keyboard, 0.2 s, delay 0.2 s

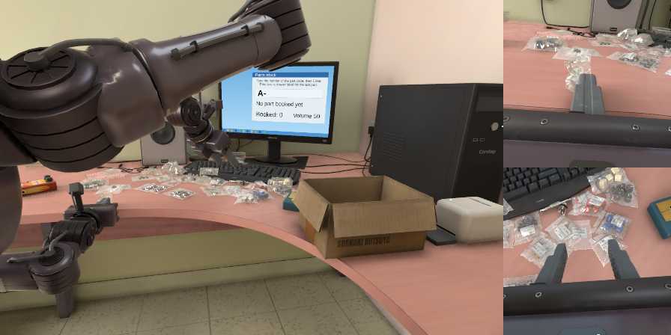R -71 196 785, 42 71 57, 81 -1 -58, 52. L -408 309 737, -16 3 99, 99 -1 16, 0. Camera 321, 0 26 96, 100 -1 0

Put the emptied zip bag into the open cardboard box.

R> a34 f2 w1 k1 q8
